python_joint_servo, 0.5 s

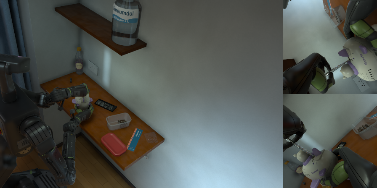R joints 10 23 -44 122 -24 -39 132, 459 17 80, 45 88 -11, 89 -46 -3, 73, tips 16 3 125, 21 92 126, 4 90 125, -12 85 121, -28 104 102. L joints 46 0 -58 124 -31 -105 -41, 473 30 223, 75 64 -18, -64 77 6, 0, tips 19 -34 108, 19 -52 107, 7 -45 62, -10 -43 56, -22 -42 50. Torso joints 354. Base. Camera -286 -1063 1271, 61 49 -62, 71 -69 14
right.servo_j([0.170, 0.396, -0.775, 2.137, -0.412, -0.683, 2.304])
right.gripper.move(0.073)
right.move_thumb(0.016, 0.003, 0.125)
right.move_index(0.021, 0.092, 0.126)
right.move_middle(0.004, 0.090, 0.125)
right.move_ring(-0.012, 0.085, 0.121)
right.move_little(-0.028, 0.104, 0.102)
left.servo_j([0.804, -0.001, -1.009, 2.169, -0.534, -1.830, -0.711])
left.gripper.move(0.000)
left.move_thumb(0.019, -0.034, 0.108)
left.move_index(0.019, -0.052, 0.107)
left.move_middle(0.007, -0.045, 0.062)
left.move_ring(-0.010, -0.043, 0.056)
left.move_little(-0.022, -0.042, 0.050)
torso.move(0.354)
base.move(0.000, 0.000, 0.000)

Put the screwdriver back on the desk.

right.servo_j([0.170, 0.396, -0.775, 2.134, -0.413, -0.681, 2.305])
right.gripper.move(0.058)
right.move_thumb(0.018, 0.057, 0.112)
right.move_index(0.020, 0.055, 0.121)
right.move_middle(0.005, 0.070, 0.121)
right.move_little(-0.028, 0.105, 0.101)
left.servo_j([0.782, 0.014, -1.003, 2.171, -0.520, -1.810, -0.697])
left.move_thumb(0.021, -0.049, 0.101)
left.move_index(0.023, -0.035, 0.092)
left.move_ring(-0.011, -0.043, 0.055)
